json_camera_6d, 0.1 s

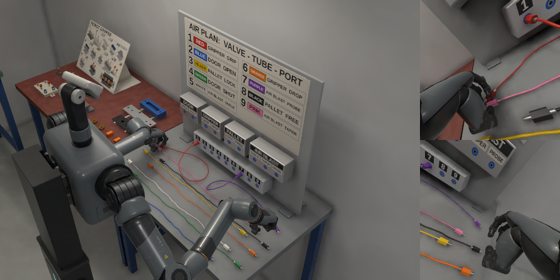R 196 336 1751, -1 76 65, 83 -35 43, 9, tips 18 28 107, 26 64 109, 6 44 75, -13 40 67. L -249 39 2275, 3 76 65, -57 55 -62, 8, tips 17 -29 108, 25 -63 109, 6 -44 75, -13 -40 67. Base. Camera 1485, 0 -77 -63
{"right": {"position": [0.196, 0.336, 1.751], "rotation": [-0.553, -0.544, 0.631, 0.833, -0.353, 0.426], "gripper": 0.009, "thumb": [0.018, 0.028, 0.107], "index": [0.026, 0.064, 0.109], "middle": [0.006, 0.044, 0.075], "ring": [-0.013, 0.040, 0.067]}, "left": {"position": [-0.249, 0.039, 2.275], "rotation": [0.824, 0.345, -0.450, -0.566, 0.546, -0.617], "gripper": 0.008, "thumb": [0.017, -0.029, 0.108], "index": [0.025, -0.063, 0.109], "middle": [0.006, -0.044, 0.075], "ring": [-0.013, -0.040, 0.067]}, "base": [0.000, 0.000, 0.000]}

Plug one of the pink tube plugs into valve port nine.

{"right": {"position": [0.198, 0.335, 1.754], "rotation": [-0.553, -0.543, 0.632, 0.833, -0.351, 0.428], "gripper": 0.009, "thumb": [0.018, 0.028, 0.107], "index": [0.026, 0.064, 0.109], "middle": [0.006, 0.044, 0.075], "ring": [-0.013, 0.040, 0.067]}, "left": {"position": [-0.252, 0.034, 2.272], "rotation": [0.824, 0.350, -0.446, -0.567, 0.523, -0.636], "gripper": 0.013, "thumb": [0.017, -0.028, 0.107], "index": [0.026, -0.073, 0.115], "middle": [0.006, -0.044, 0.074], "ring": [-0.013, -0.040, 0.066]}, "base": [0.000, 0.000, 0.000]}
